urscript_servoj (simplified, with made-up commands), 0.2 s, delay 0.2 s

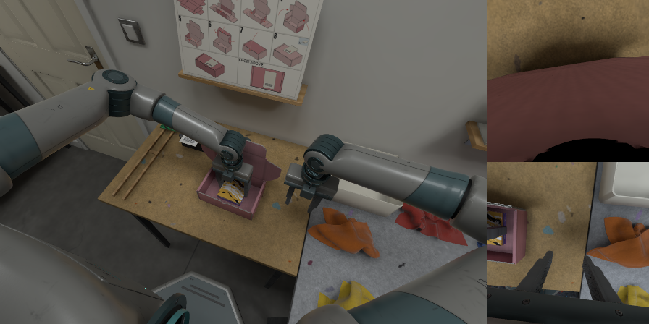R joints 92 55 -112 123 79 -72 73, 506 -288 142, 0 0 -100, -6 -100 0, 60. L joints 77 8 -109 93 75 -71 87, 538 -49 33, 0 0 -100, -6 -100 0, 94. Torso joints 825. Base. Camera 163 -218 791, 54 19 -82, 34 -94 1
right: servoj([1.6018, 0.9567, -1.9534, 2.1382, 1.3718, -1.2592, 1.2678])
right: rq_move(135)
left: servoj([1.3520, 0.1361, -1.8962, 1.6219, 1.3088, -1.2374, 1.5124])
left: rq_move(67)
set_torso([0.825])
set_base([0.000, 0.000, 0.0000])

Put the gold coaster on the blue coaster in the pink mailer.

left: servoj([1.3525, 0.1368, -1.8974, 1.6255, 1.3026, -1.2363, 1.5177])
left: rq_move(37)
